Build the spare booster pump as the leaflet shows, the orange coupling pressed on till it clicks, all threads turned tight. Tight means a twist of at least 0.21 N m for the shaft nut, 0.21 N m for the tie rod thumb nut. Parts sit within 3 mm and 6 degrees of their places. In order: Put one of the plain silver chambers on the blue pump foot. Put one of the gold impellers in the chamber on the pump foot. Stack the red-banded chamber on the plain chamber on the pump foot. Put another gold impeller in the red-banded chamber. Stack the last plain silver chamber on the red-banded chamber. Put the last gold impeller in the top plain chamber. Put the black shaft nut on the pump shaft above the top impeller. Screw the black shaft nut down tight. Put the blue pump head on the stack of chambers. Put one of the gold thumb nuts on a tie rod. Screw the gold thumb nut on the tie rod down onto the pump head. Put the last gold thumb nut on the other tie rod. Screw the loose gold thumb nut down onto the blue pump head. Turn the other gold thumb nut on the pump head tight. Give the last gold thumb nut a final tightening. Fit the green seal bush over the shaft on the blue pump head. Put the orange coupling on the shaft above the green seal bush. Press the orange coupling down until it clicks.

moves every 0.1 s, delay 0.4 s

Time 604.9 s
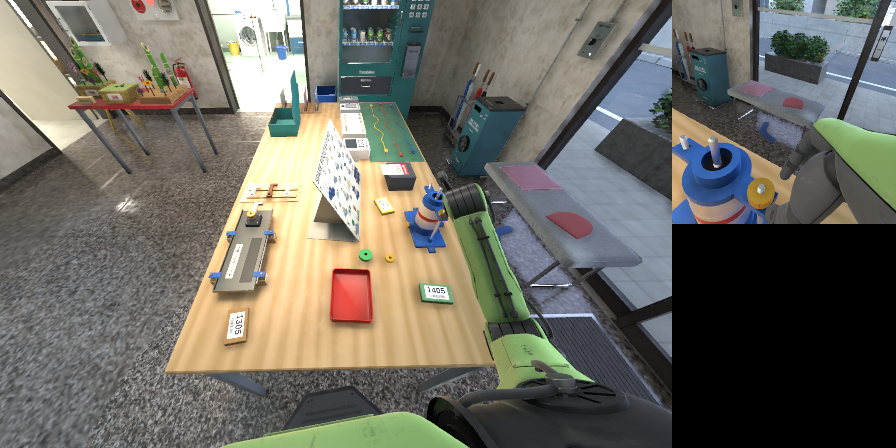C548 R587625369491590543598500521019t513521624i515568625m506543574r490540566e582617280 E492548

R471503505500488500500t513513500i500501500
R470501491500490500500t506508500
R492498483501500500500t499501500
R506499482501506500500t496498500
R506500479499506500500
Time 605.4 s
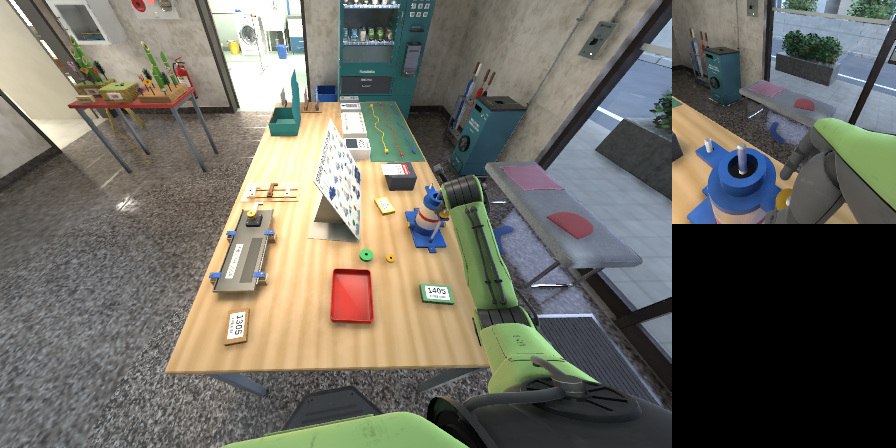C549 R578625375484590540593501536018t517523624i515570625m506544574r490540566e576618282 E492548

R506500481499505500500i498488499
R512499493500506500500i499484498
R512499506500505500500i500486498
R505500514499500500500i500495499
R500501512i500501500
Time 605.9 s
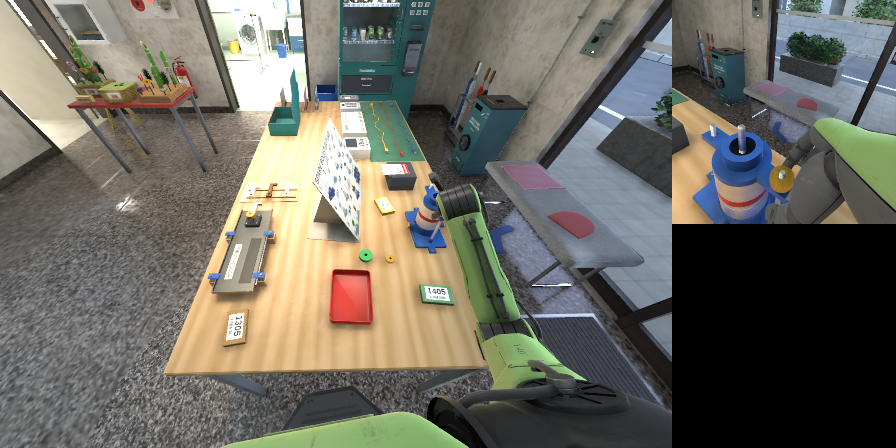C548 R578625367486590541595500532022t515524624i515578626m506544574r490540566e578620277 E492548

R499500505500499500500i500503501
hold
hold
hold
R498500509501497500500
